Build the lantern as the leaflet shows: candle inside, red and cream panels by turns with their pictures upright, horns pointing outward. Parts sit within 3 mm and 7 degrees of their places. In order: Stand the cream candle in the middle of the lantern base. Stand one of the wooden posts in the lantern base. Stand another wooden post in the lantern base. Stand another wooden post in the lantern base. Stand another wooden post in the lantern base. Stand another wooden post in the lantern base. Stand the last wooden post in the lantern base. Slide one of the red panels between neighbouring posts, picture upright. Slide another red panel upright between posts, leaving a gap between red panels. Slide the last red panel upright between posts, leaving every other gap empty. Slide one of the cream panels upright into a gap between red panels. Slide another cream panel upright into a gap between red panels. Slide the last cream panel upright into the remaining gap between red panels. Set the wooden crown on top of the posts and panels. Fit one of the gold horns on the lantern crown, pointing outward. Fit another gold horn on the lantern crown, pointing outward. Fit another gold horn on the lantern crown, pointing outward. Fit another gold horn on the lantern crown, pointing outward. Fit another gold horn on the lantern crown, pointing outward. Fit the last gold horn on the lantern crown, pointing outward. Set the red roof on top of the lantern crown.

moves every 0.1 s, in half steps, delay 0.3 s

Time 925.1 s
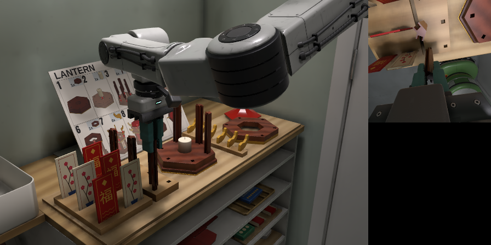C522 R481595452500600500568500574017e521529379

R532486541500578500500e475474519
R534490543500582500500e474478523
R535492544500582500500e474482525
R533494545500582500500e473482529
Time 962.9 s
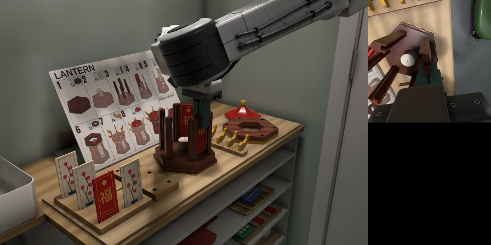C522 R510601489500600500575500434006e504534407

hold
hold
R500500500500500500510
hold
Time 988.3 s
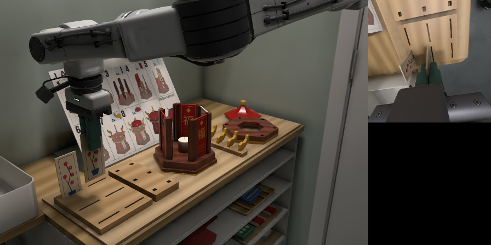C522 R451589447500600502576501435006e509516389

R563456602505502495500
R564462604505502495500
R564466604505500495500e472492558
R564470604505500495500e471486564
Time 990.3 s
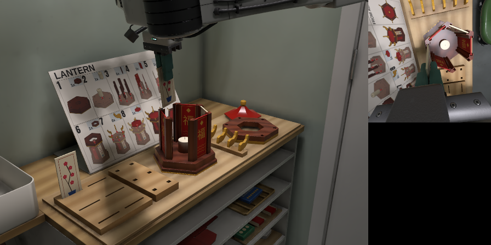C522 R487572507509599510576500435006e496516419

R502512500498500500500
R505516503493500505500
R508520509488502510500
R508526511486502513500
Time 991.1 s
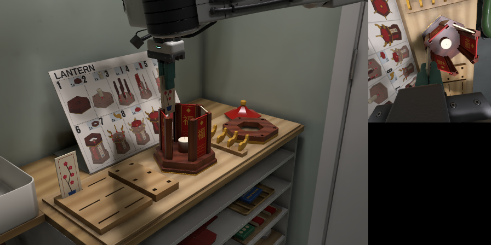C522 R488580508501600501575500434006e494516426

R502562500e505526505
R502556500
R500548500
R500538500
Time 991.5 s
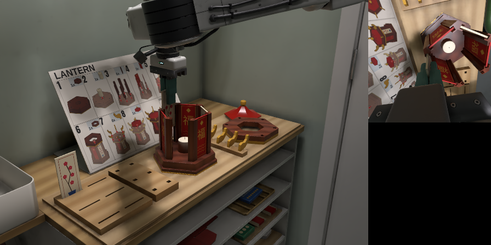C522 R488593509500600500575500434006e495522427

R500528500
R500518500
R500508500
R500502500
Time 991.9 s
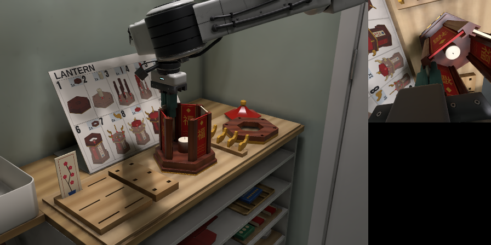C522 R488602509500600500575500434006e497527428

hold
hold
R502502498500500500510
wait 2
R500502500
hold
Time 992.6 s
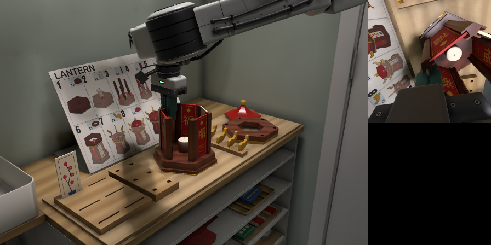C522 R488603509500600500575500434006e497528428

hold
hold
hold
R500482500
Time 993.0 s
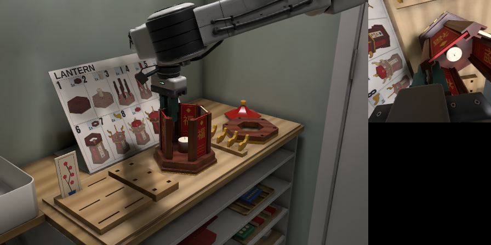C522 R488603509500600500575500434016e497528428

R500464500
R500448500
R497440496
R482442479e494462479
R460454459500500500516e499464460
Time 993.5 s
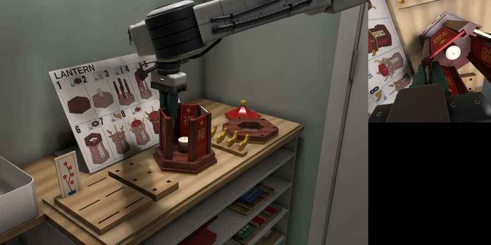C522 R488598509500600500575500434016e496525427

R437470436e506476444
R425486422e511486439
R417496414e514492441
R417504412e515496446
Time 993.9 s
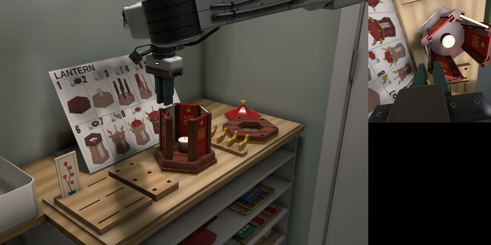C522 R482587502500600500575500434016e496518419

R415508412e516500452
R415512414e514500463
R417516415e511506474
R417518415e509504480
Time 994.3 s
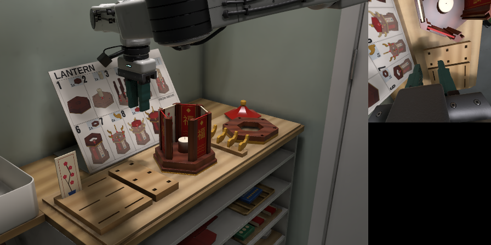C522 R465587484500600500575500434032e499517408

R419522415
R422524419498498502500
R432524431
R445524445
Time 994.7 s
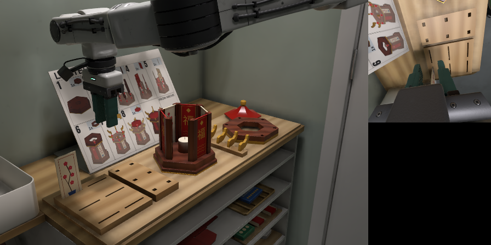C522 R447590465501600500575500434032e501519404

R463524462
R478522478
R490512492
hold
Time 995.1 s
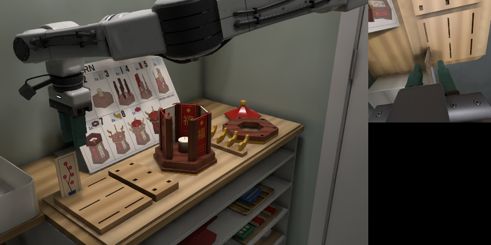C522 R434596450500600500576500435032e501522405

hold
hold
R500516500
R500532500e501510508
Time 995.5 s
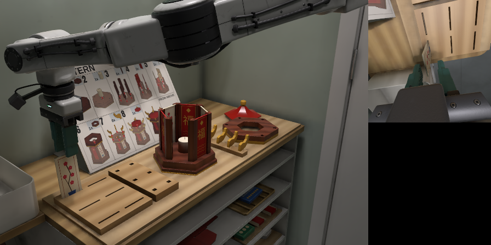C522 R432598448500600500576500435032e501523406

R502542500
R500542500500500500468
R500540500
R500530500
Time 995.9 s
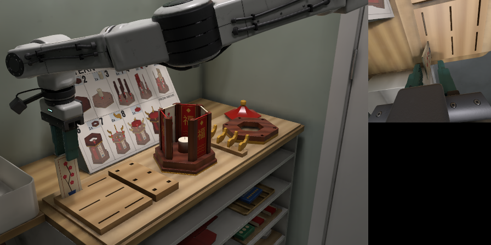C522 R432603448500600500576500435032e501525408

R500516500
R502508500
hold
hold
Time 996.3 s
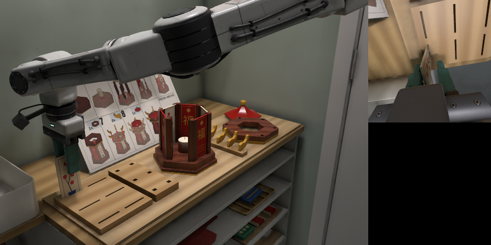C522 R432610448500600500576500435022e502529410

hold
hold
hold
R500496500
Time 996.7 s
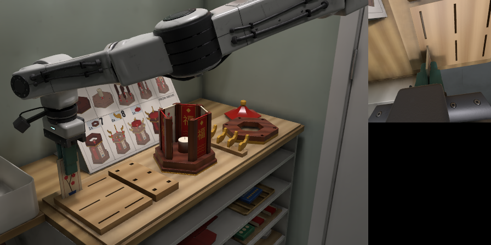C522 R432611448500600500576500435006e502529410

R500482500
R500466500
R504454501
R509448506502504498500
R530436517502514498500e501464471
R552430529499526496500e506458464
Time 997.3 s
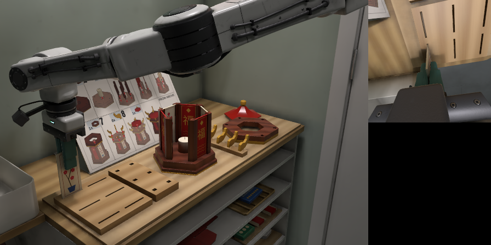C522 R432605448500600500576500435006e502526408

R574428539499536494500e506460466
R591432551501544492500e505464473
R600438557501548492500e505478481
R604442558501548492500e506496487
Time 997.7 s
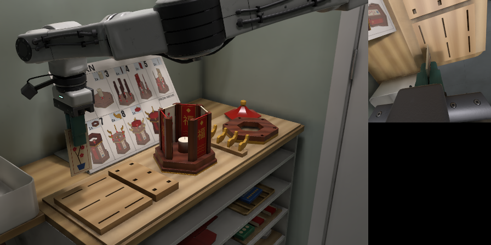C522 R442590454502600500563499423006e503518401

R604446558502550491500
R606452558502552491500
R607456560502552491500
R605460560502550489500
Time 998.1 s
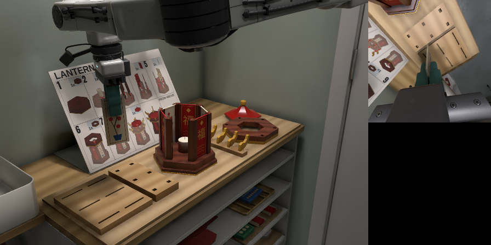C522 R464578467506600499532497405006e504515397

R595470554502544491500
R582480546505538493500
R559490534503528493500
R537498522501518496500
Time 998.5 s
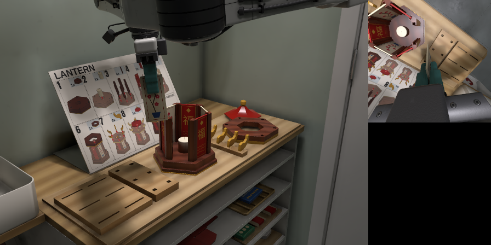C522 R485570479511599497496498400006e501514402

R520502511502510498500
hold
hold
hold
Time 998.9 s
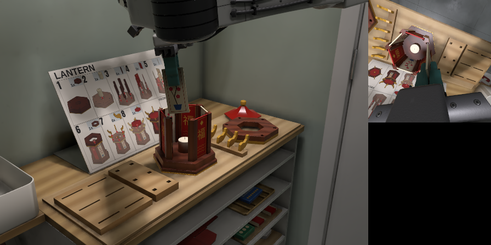C522 R494569485513599497481500402006e500515405

R500508500
R500514500
R500516500
R500514500
R498510500
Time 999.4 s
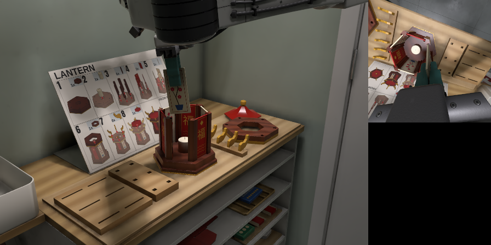C522 R494570485514599497481500402006e500516405

R496508501500498502500
R498508500
R502512500501500504500
R506516499502500510500
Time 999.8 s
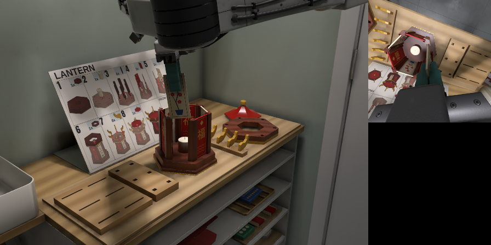C522 R494573485514599498481500402006e501518405

R512520498503500514500
R514524497503500516500
R512532498503500516500
R506544499504500509500
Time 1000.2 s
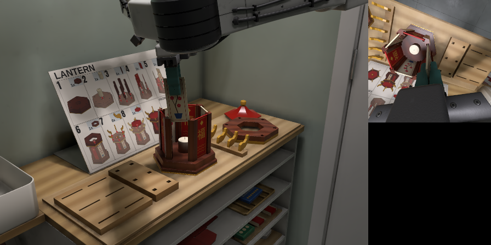C522 R494576485508600498482500402006e502519403

R502552500
R500560500
R500562500
R502556500
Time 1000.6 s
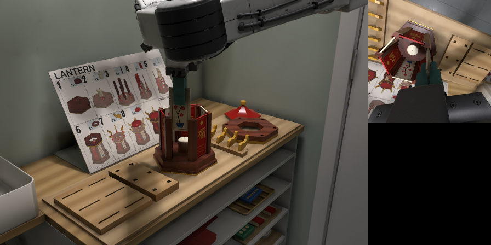C522 R496584484500600500482500402006e504524402

R502548500e505518503
R500538500
R500528500
R500516500
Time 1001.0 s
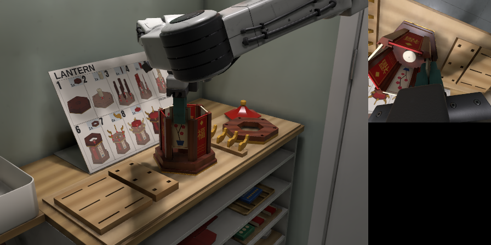C522 R496597484500600500482500402006e505530402

R500508500
R500504500
hold
hold
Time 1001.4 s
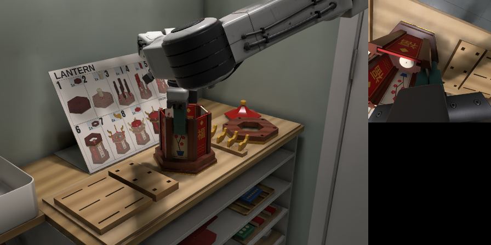C522 R496602484500600501481500402006e506532403

R500500500500500500510
hold
hold
hold
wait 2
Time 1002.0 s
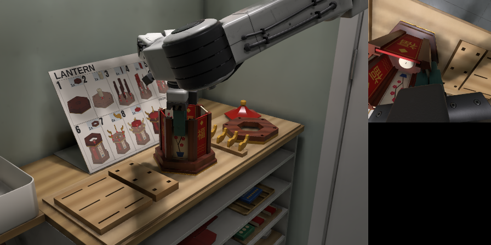C522 R496603484500600501482500402009e506532403

R502498500
hold
hold
hold
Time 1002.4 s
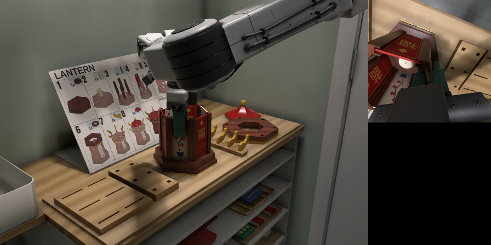C522 R496603484500600501482500402016e506532403

R500482500
R500462500
R500446500
R502436502
R514426512
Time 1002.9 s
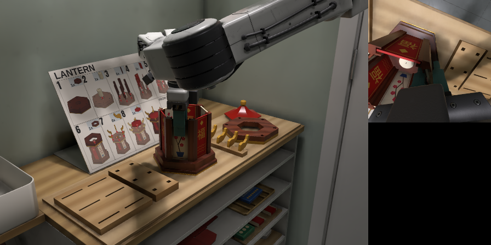C522 R496600484500600501481501402016e505530402

R531428527500500500540
R560454550498500500540
R584486570498502500540e472502580
R594516578500502500540e479520595
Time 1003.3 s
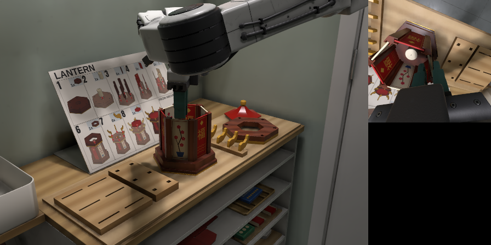C522 R498586486500600501482501402016e502524404

R593534576500500500537e487534598
R591548575e496544600
R587556574e504548601
R584564570e514550597
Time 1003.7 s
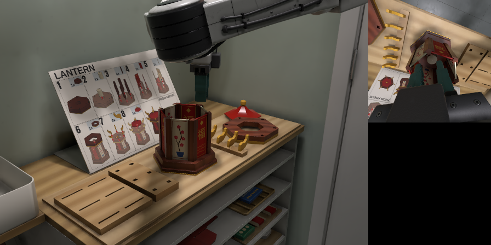C522 R515585501499600500481500402037e497527423

R582568568
R579574565
R572576560
R560574548
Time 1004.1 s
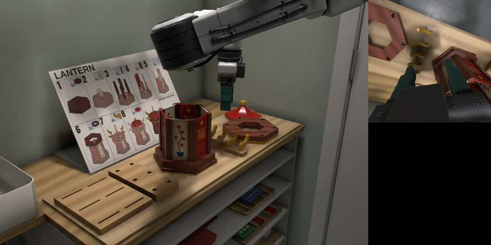C522 R534597517499600500481500402060e500538445

R545566536
R526552522502500498500
R512538512
R503518504
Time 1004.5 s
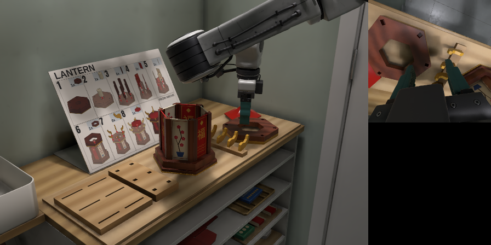C522 R548614529499600499481499402060e507548460

R502506502
hold
hold
R500514498
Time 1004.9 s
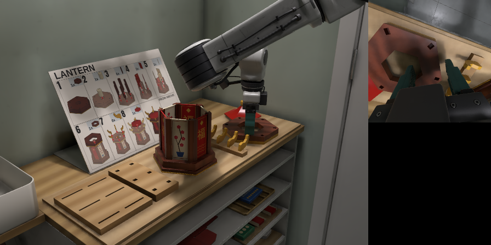C522 R550620532500600500481500402060e509551461

R500530498500500500460
R500536500500500500460
R502530500500500500460
R502518498
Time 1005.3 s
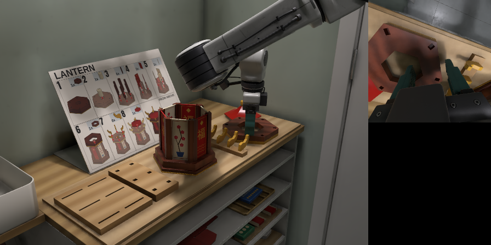C522 R550623531500600500481500402060e510552460

R500508500500500502460
R498502500500500502460
R500500500500500500460
hold
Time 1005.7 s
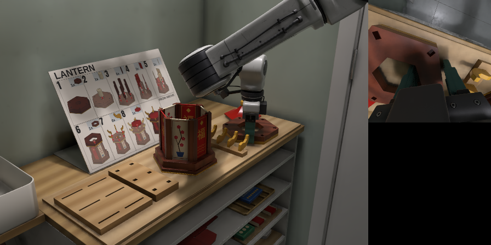C522 R550628531500600500481500402044e511554460

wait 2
R500498500
R500484500
R500466500
R500448500
R497434496502498500500
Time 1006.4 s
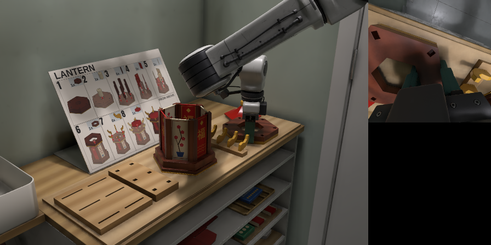C522 R550628531500600500481500402040e511554460

R490414488502492500500
R480400479500484500500e468456481
R465394466500474500500
R453398452500464500500
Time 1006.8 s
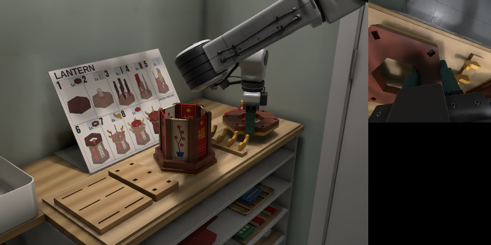C522 R550616531500600500482500402040e507548459

R440410438500456498500
R430424429500450498500
R423438423500446500500e477452398
R420452419500442500500e484448391
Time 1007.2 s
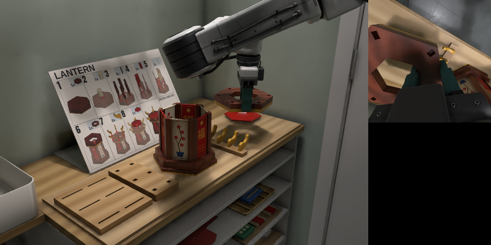C522 R542594522500600500504500400040e501540448

R418468417500440500500e501470386
R420482419500440500500e516490389
R430500427500448500500e523500404
R442514439500458500500
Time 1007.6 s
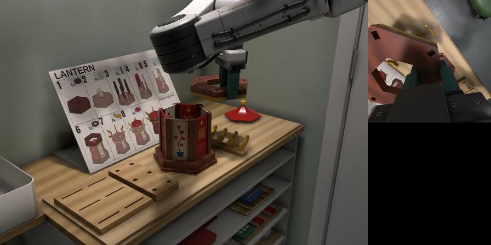C522 R525582505500600500544500410040e499532424

R463524462500472500500
R480524481500486502500
R493516493
hold
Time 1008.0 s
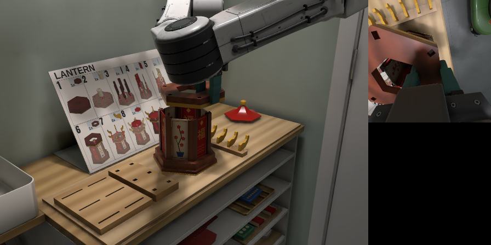C522 R512584490501600500573500432040e504534408

hold
hold
R500508500
R498518500
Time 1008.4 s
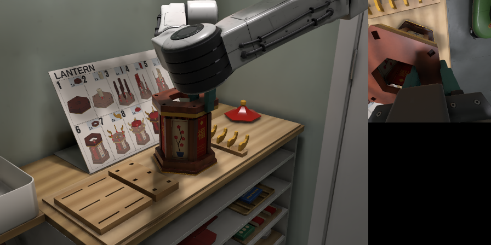C522 R510587489500600500575500434040e505535406

R498518500
R500514502
R502510502
R500508500
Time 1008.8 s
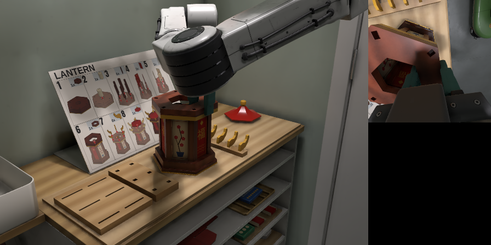C522 R510590489500600500575500434040e506536406

R500506500
R500506500
hold
hold
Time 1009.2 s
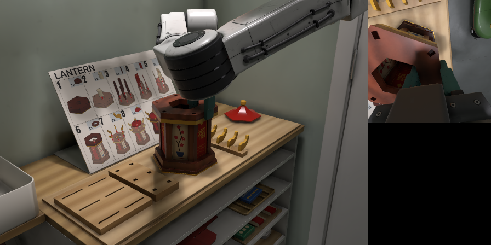C522 R510592489500600500575500434040e506537406

hold
R500500500500498500511
hold
hold
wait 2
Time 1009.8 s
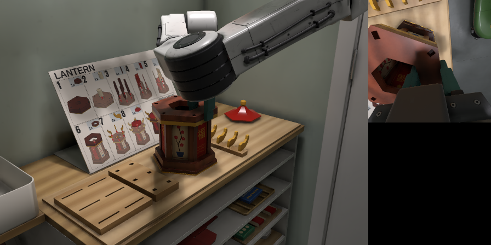C522 R510593489500600500576500435040e506538406

hold
hold
hold
hold
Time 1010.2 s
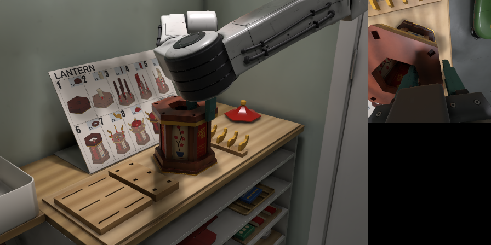C522 R510593489500600500576500435051e506538406

hold
R502482500
R502466502
R509456515496500503500
R518456533493500507472e468468557
R534468561488500510500e452446604
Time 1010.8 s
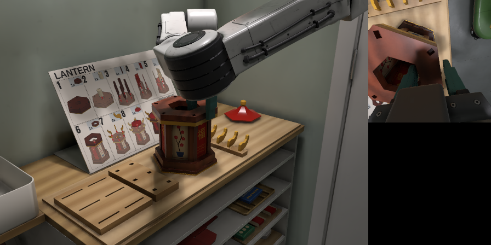C522 R510589489500600500576500435051e506536407

R547484581482500515500e448428648
R554500594481500518500e463434674
R554514596481500518500e487442683
R553534590481500516500e514476674
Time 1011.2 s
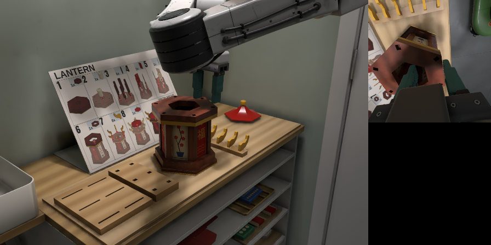C522 R517583501492599491576500435049e496526428

R550552584482500515500e534510654
R541574570486500513500
R532586553490500510500
R520586533495500507500
